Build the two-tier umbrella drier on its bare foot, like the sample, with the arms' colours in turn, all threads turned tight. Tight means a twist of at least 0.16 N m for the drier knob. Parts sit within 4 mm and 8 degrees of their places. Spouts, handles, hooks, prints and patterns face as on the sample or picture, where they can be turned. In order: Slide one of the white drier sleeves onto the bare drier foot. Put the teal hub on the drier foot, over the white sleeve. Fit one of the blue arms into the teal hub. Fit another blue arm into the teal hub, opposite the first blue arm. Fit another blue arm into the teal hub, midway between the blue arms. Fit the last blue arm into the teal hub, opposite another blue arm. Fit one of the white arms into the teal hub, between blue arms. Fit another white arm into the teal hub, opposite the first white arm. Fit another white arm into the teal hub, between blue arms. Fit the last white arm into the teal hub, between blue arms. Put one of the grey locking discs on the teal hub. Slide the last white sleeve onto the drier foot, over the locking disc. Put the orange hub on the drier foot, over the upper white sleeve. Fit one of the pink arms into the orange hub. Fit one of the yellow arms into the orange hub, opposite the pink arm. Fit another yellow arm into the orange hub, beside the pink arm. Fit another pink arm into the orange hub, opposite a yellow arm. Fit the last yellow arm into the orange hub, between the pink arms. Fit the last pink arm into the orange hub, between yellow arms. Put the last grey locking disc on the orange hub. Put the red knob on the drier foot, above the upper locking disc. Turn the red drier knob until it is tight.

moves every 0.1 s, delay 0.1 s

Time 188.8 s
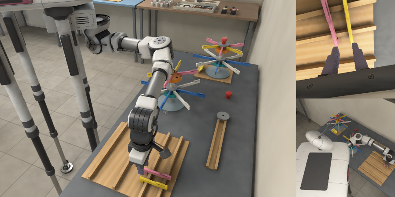C538 R494666359500600500463500407028e513596449

R500524496
R500520499
R500512499
hold
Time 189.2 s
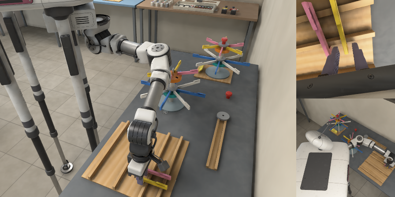C538 R494675357500600499461499408028e510601445

hold
hold
R501500500500500500472
hold
R500500500
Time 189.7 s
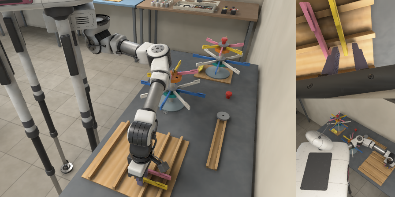C538 R494676357500600498461499408028e510602445

hold
hold
hold
R500495500
R500487500
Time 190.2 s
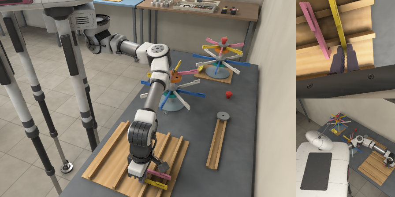C538 R494676357500600498461499408007e510602445

R502478505500501500500
R505472515500503500500
R510471528500505501500
R516472541501506501500
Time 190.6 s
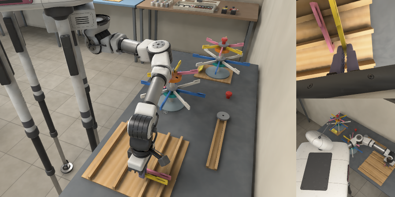C538 R494668359500600498459499409007e512598448

R519474549501506501500
R521476552501507501500
R521477552501507501500e519488552
R522477552501508501500
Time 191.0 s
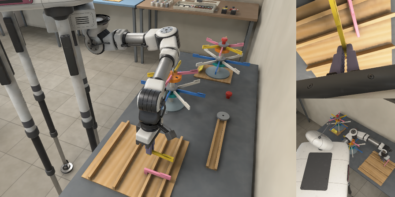C538 R501657377500600499452499412007e521590466

R522477552501508500500
R522476552501509500500
R522475551501509501500
R522475551501509501500
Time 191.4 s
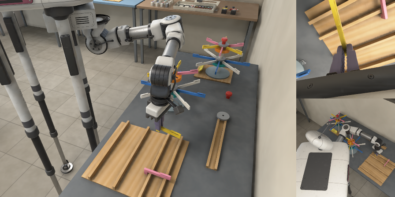C538 R510648398500600499442499418007e526585487

R521475551501509501500
R520476552501508500500
R519479553501508501500
R519481554501507501500
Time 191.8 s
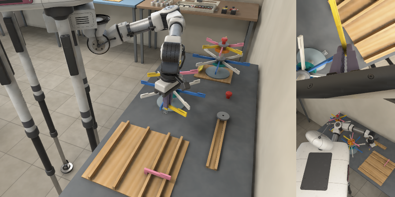C538 R519638418499600500432500426007e526581509

R518484556501507501500e488502553
R518486557500507500500
R517490557500506500500
R516493558501505500500
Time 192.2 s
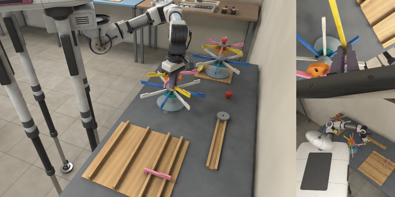C538 R526632441499600501425500433007e521581530

R514497555501505500500
R513500549501505500500
R509505536501504501500
R506510521
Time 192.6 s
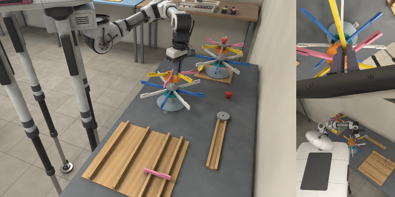C538 R533630463499600501421500439007e513583549

R503511509501501500500
R501507502
hold
hold
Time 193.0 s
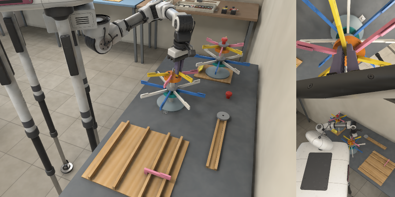C538 R534633468499600503419500441007e510586553

hold
R500502500
R500504500
R500507500
R500508500
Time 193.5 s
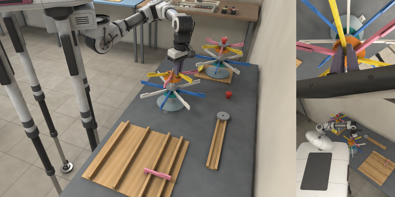C538 R534634468499600503419501441007e511586553

R500508500
R500507500
hold
hold
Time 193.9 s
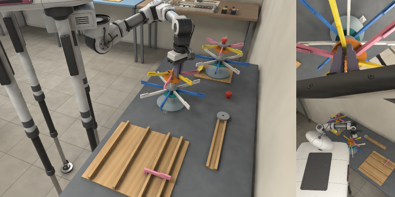C538 R534637468499600503419501441007e511587554

hold
R500505500501500501500
R500508500502500502500
R500510500503500502500
R500510500502500502500
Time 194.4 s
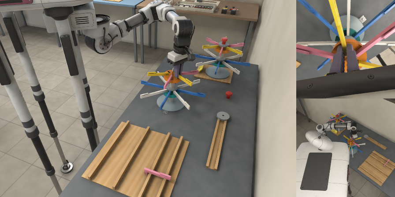C538 R534638468498600504419500441007e511587553

R500508500
R500507500
hold
hold
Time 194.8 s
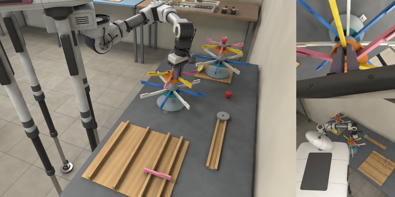C538 R534640468496600505419500441007e512588552

R500502500
R500499500
R500498500497500498500e497505506
R500497501495500495513
R500498501495500496500
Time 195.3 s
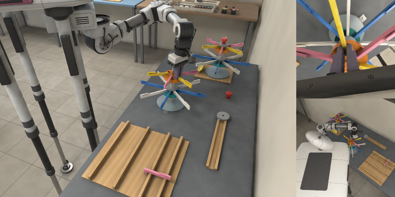C538 R534640468497600504419500441007e512588553

hold
hold
hold
hold
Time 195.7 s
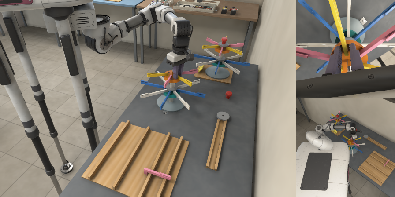C538 R534639468500600500419500441020e510590556

R500498500
R500491500
R499484498
R497479491500498500500
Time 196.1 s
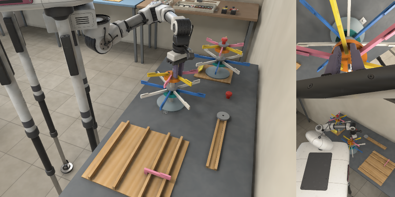C538 R534637468500600500419500441020e510589555

R494480480500495500500
R489486463500493500500
R485495449500492500508
R483503442500491500500
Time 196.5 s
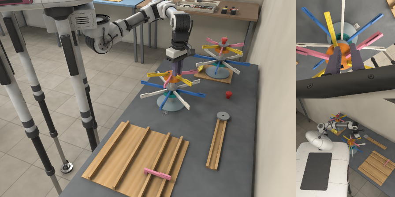C538 R531630458500600500424500435020e513584549

R483509442500491500500
R483514443500491500500
R482518444499491500500
R482521445499491500500e515506447
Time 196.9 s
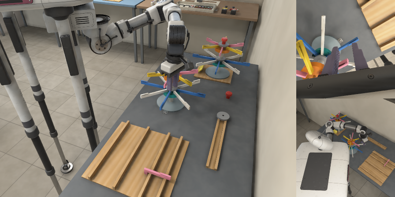C538 R524634435500600500433500426028e522579528

R482522446499491499500
R482524447500492500500
R482524447500492500500
R481525447499492500500
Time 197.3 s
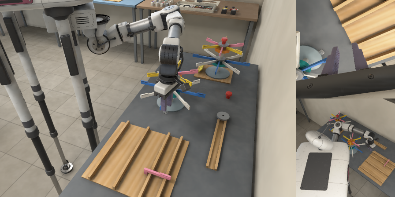C538 R516643413500600500442500419028e526581506

R480525447499492499500
R480524448499493500500
R480523447500494500500
R480524448500494500500
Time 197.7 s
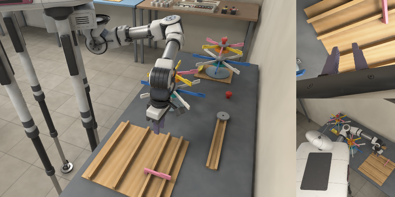C538 R508653392500600499451499413028e526586484

R479524448499494499500
R481526452499494499500
R483526458499495500500
R489528472499496500500
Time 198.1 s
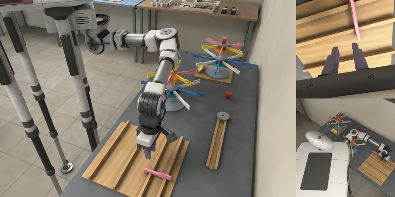C538 R500663372500600499459500409028e520592462

R494528485
R499526495
R500522499
R501513501500500500500
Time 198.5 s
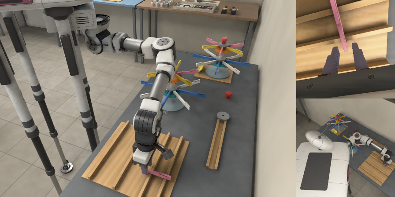C538 R498673366500600499461499408028e516599454

R500505501
hold
R500500500
hold
R500500500500500500472
hold
R500500500
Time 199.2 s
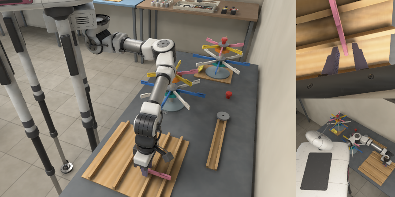C538 R498676366500600499461499408028e516600454

hold
hold
hold
hold
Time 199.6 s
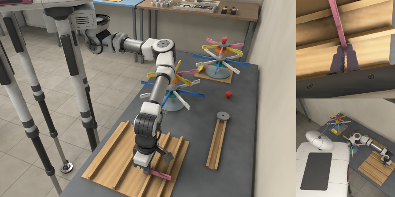C538 R498676366500600499461499408007e516600454

hold
R500495500
R500487500
R502479505500507500500
R505473514500520500500
R509471527500532501500
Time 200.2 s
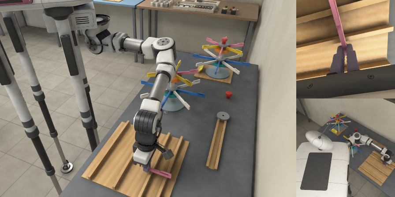C538 R498671366500600499458499409007e516598454

R512471540500538501500
R513473549501539500500
R511474553501538500500
R508475554501538500500
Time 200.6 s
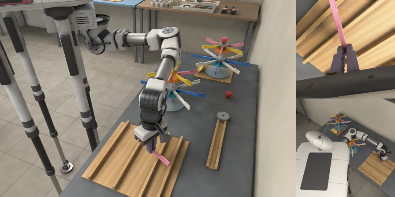C538 R502660381500600499421499439007e523592469

R506474554501539501500e510491552
R504473553501540501500e507493552
R502473553501540500500e504494551
R500472553501541500500e501494551
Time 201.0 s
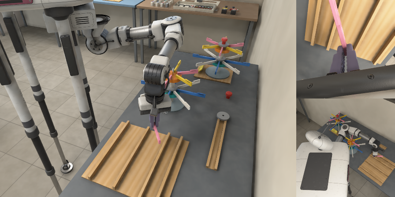C538 R505650402500600499401500488007e527587490

R498472553501542500500e498495550
R498472553502543500500e496498549
R499472553501544500500e494503550
R501473554501545500500
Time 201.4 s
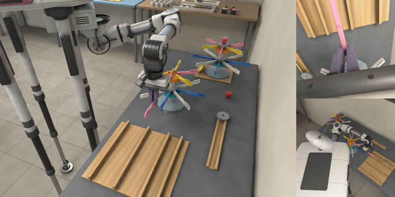C538 R505639424502600500411502545007e527585511

R504475555501546500500e485499555
R508479555501547500500e479494557
R512482555501548500500e473493559
R517486555501548500500e468495559
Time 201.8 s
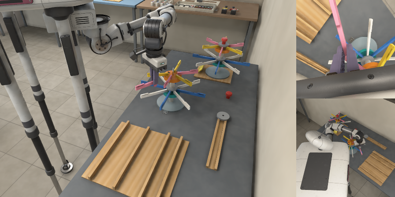C538 R506629445503600500455502589007e522585533

R521491555501547500500e463495557
R525497553501548500500e467510550
R528503550500550499500e474531542
R527510543500550499500e477530534
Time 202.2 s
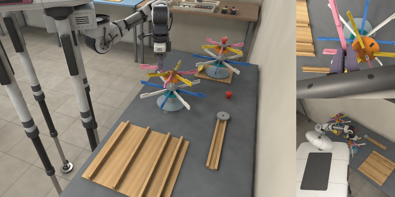C538 R514625467503600499519501598007e508586556

R523516533500548499500e475510527
R515518520501539499500e481500518
R508517509500525499500e491504508
R503513502500513500500e499509503
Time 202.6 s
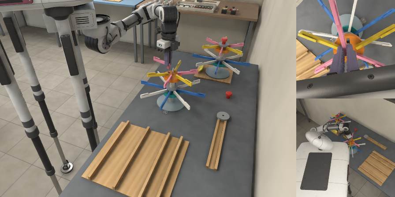C538 R524630481503600497574500568007e499593568

hold
hold
hold
hold
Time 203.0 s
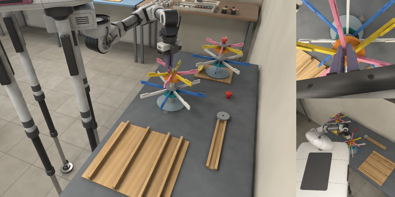C538 R524633482503600497581500559007e499595569

R500502500
R500505500
R500507500
R500508500
R500508500
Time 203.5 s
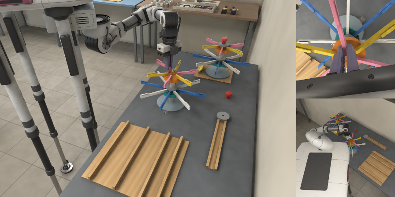C538 R525635482503600497581500559007e499596569

R500507500
R500505500
hold
hold
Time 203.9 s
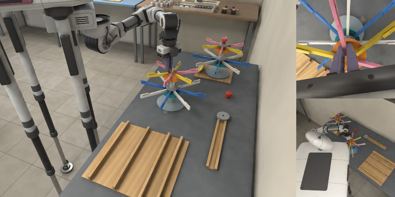C538 R524637482503600497581500559007e499597569

hold
R500505500499500499500
R500508500498500498500
R500509500497500498500
R500510500498500499500
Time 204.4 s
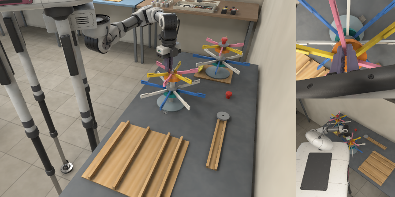C538 R524638482504600495581499559007e498598570

R500509500
R500508500
hold
hold
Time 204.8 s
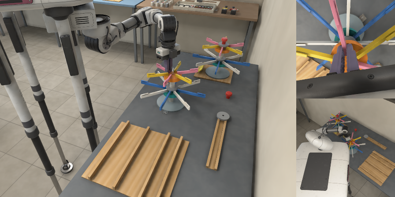C538 R524640482506600493581499559007e497600571

R500502501
R500500500
R500498500503500502500
R500497500506500504500
R500498500505500504500
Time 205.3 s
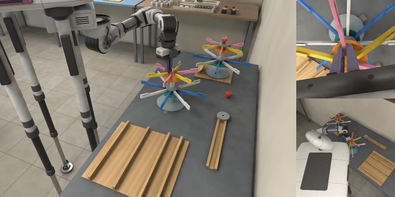C538 R524640482504600495581500559007e498599570

hold
R500499500
hold
hold
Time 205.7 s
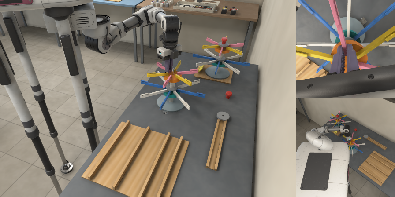C538 R524639482501600499581500559007e500597568

hold
R500500500500499500500
R500500500500499500513
R500500500500499500500
hold
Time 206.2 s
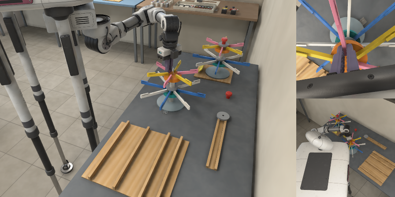C538 R524639482501600499580500560007e500597568

hold
R500499500
R500492500
R500483499500498500500
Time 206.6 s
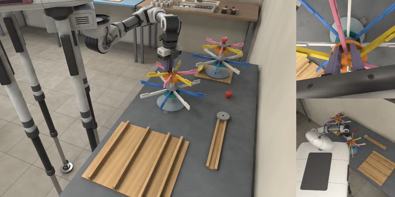C538 R524639482501600499580500560020e500597568

R503472494500487500500
R508466489500475500500
R515470483500462500500
R521480479500454500500
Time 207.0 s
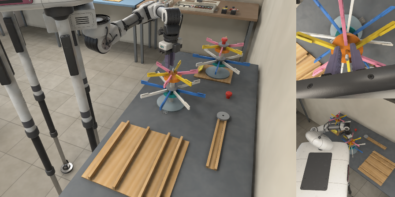C538 R526629480501600499569500573020e501590565

R526491478500450500500
R529498479500450500540
R531505481500449500540
R532509483500449500540
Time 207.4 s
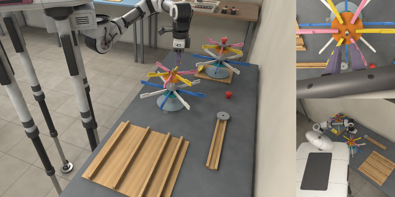C538 R535624471501600500510500599020e506578556

R533513485500449499540e516502479
R534516486500450499539e517507480
R534519486499449500500
R534520487500449500500
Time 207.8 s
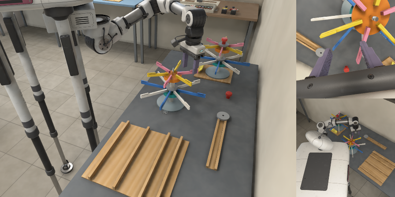C538 R548628465501600500443500582061e512577547

R533521489500449499500
R533522490500450499500
R532523491500450499500
R530524491500449499500
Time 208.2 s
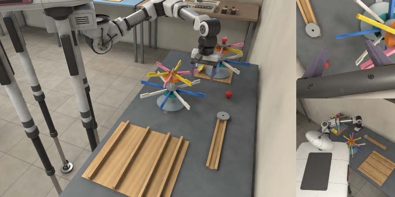C538 R562636460501600500403501526080e517577538

R528524491500449499500
R527523491500449499500
R525523492500450500500
R524523492499450499500
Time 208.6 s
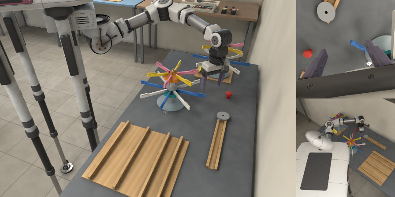C538 R574646456501600500410501457080e521580530

R521522493500449499500
R518521493500449499500
R515519492500449500500
R514518492500449500500
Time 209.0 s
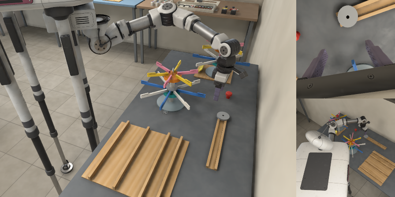C538 R582655453501600500459500409080e525583522

R511517491500449500500
R508517490500450499500
R505516490500450499500
R504515490500450499500
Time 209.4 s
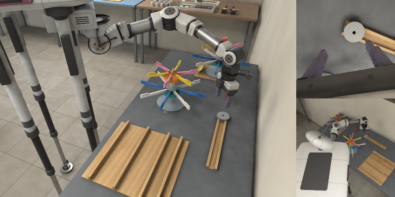C538 R587662449501600499528499404080e527586515

R503515490500451500500
R504515490500454500500
R504513492500465500500
R504510495500478500500
